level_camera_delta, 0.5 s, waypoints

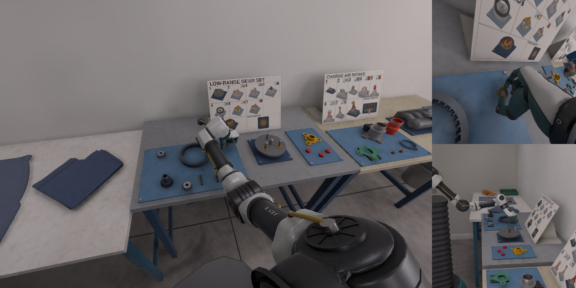R 55 621 637, 0 100 0, 55 0 84, 12, tips 18 27 107, 18 65 108, 6 44 65, -10 42 57, -22 41 52. Base. Head -33 43. Camera 640, 0 69 72, 100 0 0

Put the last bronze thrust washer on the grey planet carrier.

R683440531500500500488t500502498i501495498m500500500r500499500l500500500 B500500500
